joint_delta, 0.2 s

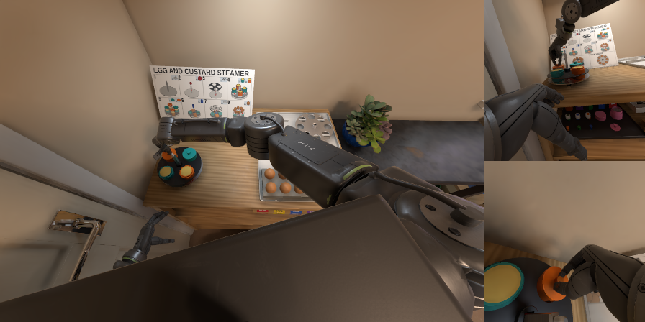R joints 67 -9 -92 55 51 -45 31, 548 188 74, 1 -1 -100, 72 70 0, 3, tips 13 27 105, 14 48 105, 6 38 53, -9 36 47, -19 35 42. L joints -53 26 6 120 93 -17 -38, 265 218 8, 27 -57 -77, -96 -9 -27, 81, tips 13 10 103, 18 -89 104, 3 -90 105, -11 -90 102, -24 -88 86. Torso joints 798. Base. Head -15 60. Camera 115 -15 632, 48 -13 -87, -26 -97 0

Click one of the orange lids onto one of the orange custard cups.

R507506504517500487506497t501512497i502488496m500500500r500500500l500500500 L499500500502499501500500 B500500500
